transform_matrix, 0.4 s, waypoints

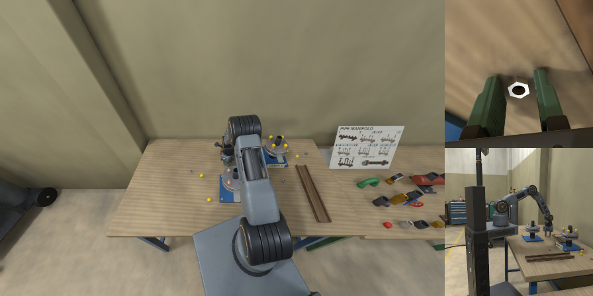R 542 -103 837, 0 0 -100, 60 -80 0, 32. Base. Head -21 48. Camera 14 138 1610, 63 -24 -74, -36 -93 0
matrix: 0.802 0.597 -0.002 0.542 0.597 -0.802 0.005 -0.103 0.001 -0.005 -1.000 0.837; gripper: 0.032
base: 0.000 0.000 0.000
head: -0.365 0.833

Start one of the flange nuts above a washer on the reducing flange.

matrix: 0.802 0.597 -0.002 0.542 0.597 -0.802 0.004 -0.103 0.001 -0.005 -1.000 0.837; gripper: 0.000
